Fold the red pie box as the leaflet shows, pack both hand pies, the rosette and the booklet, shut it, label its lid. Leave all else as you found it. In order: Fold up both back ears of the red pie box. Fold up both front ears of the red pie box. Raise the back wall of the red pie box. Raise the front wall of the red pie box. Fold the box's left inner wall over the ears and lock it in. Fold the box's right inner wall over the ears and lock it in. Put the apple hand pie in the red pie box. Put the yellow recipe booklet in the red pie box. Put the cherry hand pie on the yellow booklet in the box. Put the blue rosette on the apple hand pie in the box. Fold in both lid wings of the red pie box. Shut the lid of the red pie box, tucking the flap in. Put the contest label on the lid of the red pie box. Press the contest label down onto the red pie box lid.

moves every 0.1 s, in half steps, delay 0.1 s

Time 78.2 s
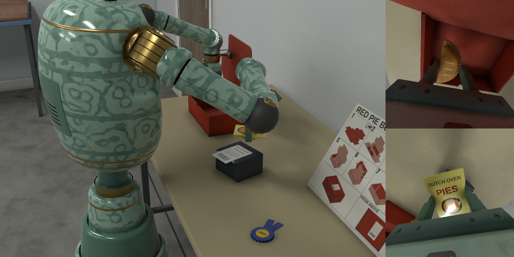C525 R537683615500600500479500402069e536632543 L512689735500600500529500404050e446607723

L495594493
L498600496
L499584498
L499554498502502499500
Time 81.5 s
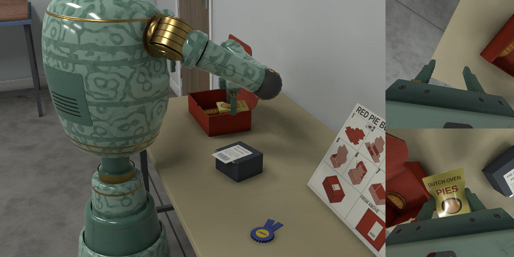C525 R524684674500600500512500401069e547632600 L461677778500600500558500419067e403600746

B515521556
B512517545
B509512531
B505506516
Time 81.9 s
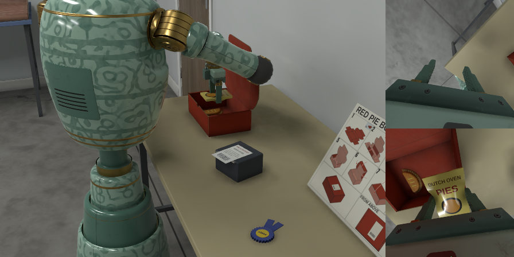C525 R512683699500600500527500404069e546632632 L433677792500600500570500429067e379600751

hold
hold
hold
hold
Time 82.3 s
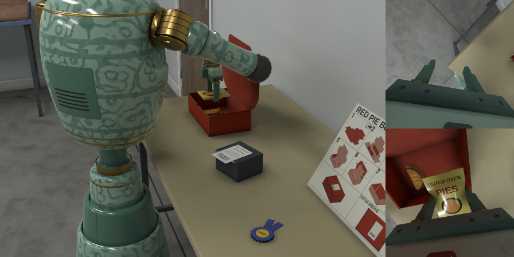C525 R511683701500600500529500404069e545632638 L431677792500600500572500430067e375600752

R504502505
R531522522
R555546537500498500500
R543574529
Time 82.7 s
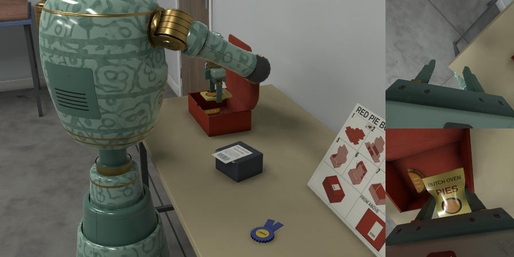C525 R515687704500600500529500404069e544633638 L431677793500600500572500430067e375600752

R517596514
R503606503
R501602497
R499574498
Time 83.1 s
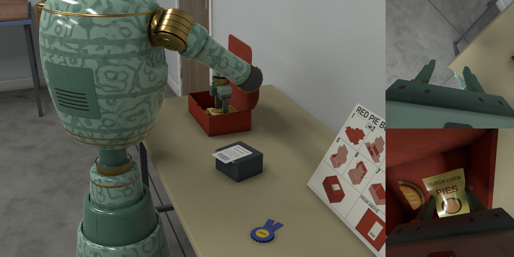C525 R519707707500600499530499404069e538641638 L431677793500600500572500430067e375600752

R498542501
R500518500
R499504498502500499523
R499500498
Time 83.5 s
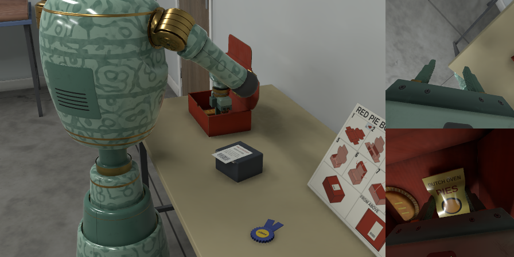C525 R519716707500600500530500404070e535645638 L431677793500600500572500430067e375600752

hold
hold
hold
hold
R500450500
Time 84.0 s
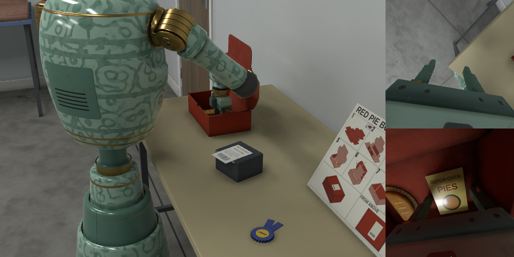C525 R519716707500600500530500404092e535646638 L431677793500600500572500430067e375600752

R499402498
R501384497
R502386495
R510398474498502501500
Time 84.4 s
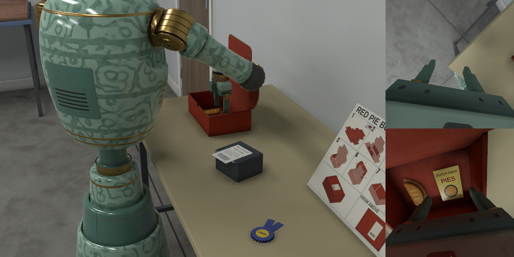C525 R519697707500600501530501404092e540640637 L431677793500600500572500430067e375600752

R520414446498506501500
R528440418498510501500
R536460402498512501497
R543476397498510501500
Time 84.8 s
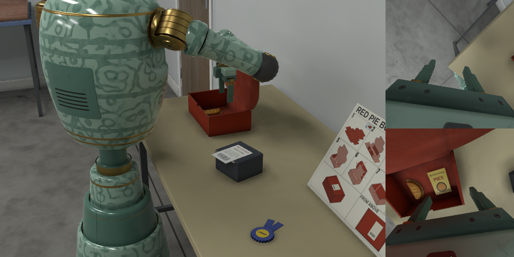C525 R524681694500600500525500403091e549629629 L431677793500600500572500430067e375600752

R547484397498510501500
R552490399500510500500
R557494399500510500496
R562498401498510501500
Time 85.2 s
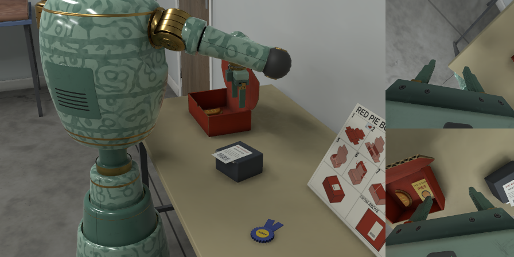C525 R534678672500600501517501401085e554618605 L431677793500600500572500430067e375600752

R567502408498510501500
R576506418497510499500
R584510427499510498496
R593514443500510500500
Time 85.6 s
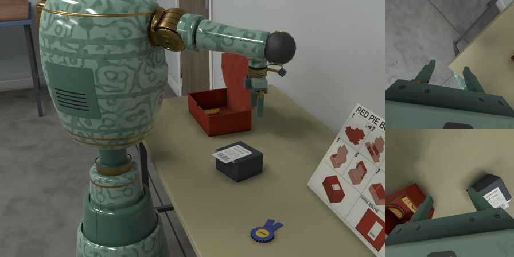C525 R549679653500600500509500400081e553601586 L431677793500600500572500430067e375600752

R601518457500510500500
R605520466500510500500
R607522469498510501496
R602524465498510501500
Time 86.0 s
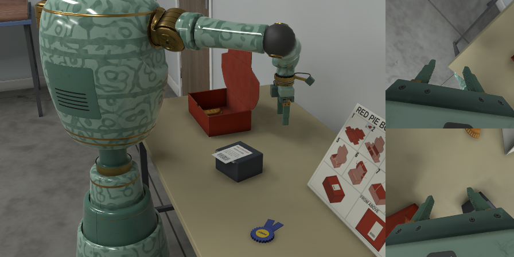C525 R571683644500600500501500400077e551594582 L431677793500600500572500430067e375600752

R600524459499510498500
R596524450501510497500
R592524445500510500500
R590528440499510498500
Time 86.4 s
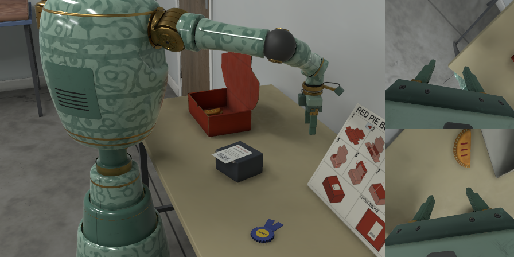C525 R593689634499600500494500400077e552599584 L431677793500600500572500430067e375600752

R585534440499510498500
R571548448500510500500
R553556462500508500500
R528540479
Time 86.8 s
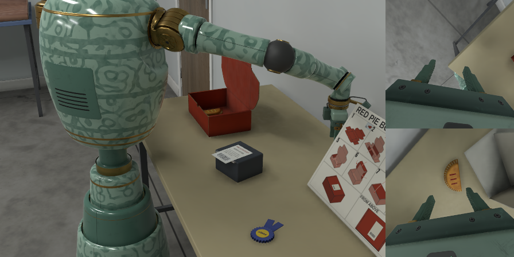C525 R610697622499600501486501401077e553608589 L431677793500600500572500430067e375600752

R507516495497502499500
hold
hold
hold
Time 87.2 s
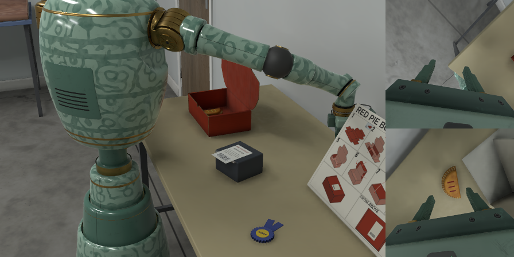C525 R612701620500600500485500401077e553614594 L431677793500600500572500430067e375600752

hold
R498500501
R496500502
hold
hold
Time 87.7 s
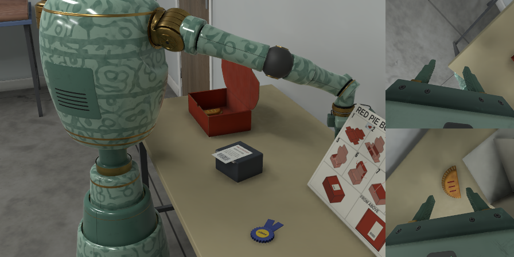C525 R612701620500600499485499401077e553614594 L431677793500600500572500430067e375600752

hold
R497532497502500499500
R493564494502500499497
R494568496
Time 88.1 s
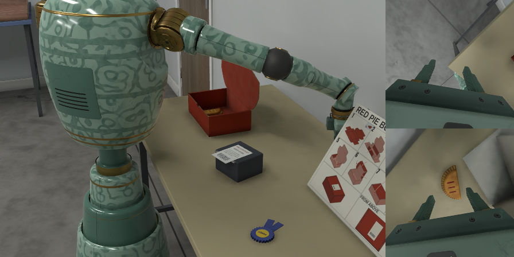C525 R611706620500600500485500401077e553615594 L431677793500600500572500430067e375600752

R499552498500502500497
R500536500
R500526500499500498497
R500514500
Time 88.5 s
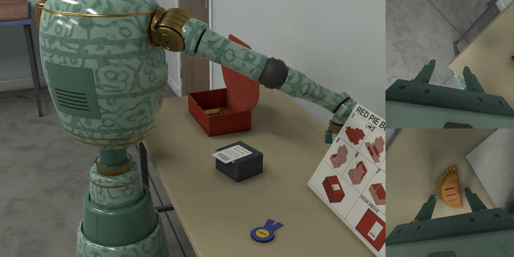C525 R611716620500600500484500401067e551624601 L431677793500600500572500430067e375600752

R499504498500500500497
hold
R500500500500500500497
hold
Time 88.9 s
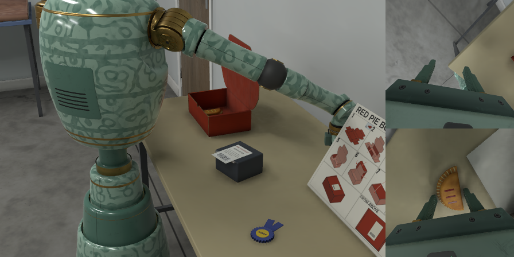C525 R611717620500600500484500401061e551626603 L431677793500600500572500430067e375600752

R500500500500500500497
hold
R500500500500500500497
hold
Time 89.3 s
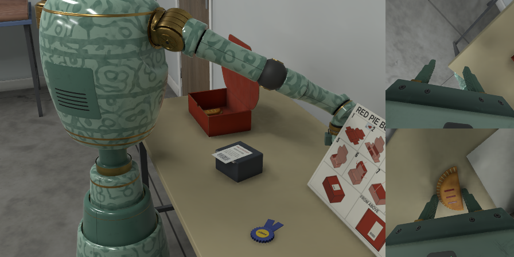C525 R611717620500600500484500401055e551626603 L431677793500600500572500430067e375600752

R499500498500500500497
hold
hold
R500500500502500499497
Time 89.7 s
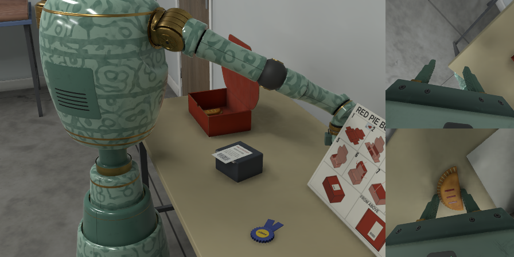C525 R611717620500600500484500401053e551626603 L431677793500600500572500430067e375600752

hold
hold
hold
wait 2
R496454506500498500497
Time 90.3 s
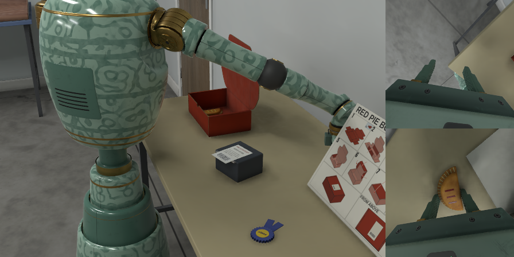C525 R611717620500600500484500401051e551626603 L431677793500600500572500430067e375600752

R487414516500496500496
R461414536499494498508
R435442561500490500508
R423466574501488502500
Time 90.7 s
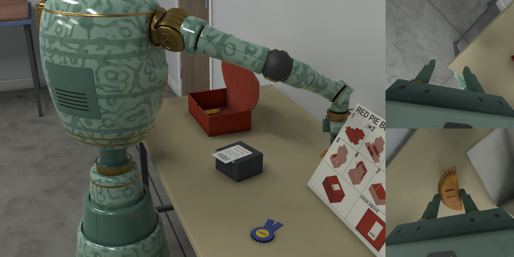C525 R608705624501600500487500401049e553614592 L431677792500600500572500430067e375600752

R421478580501490502500
R417482575501490502500
R410480565500490500500
R403476553502490499500
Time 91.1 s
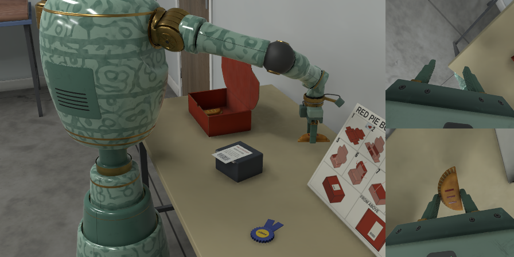C525 R591699640500600500495500400049e553608589 L431677793500600500572500430067e375600752

R397472538501490502500
R394466517501488502500
R393464505501488502500
R393468509501490502500
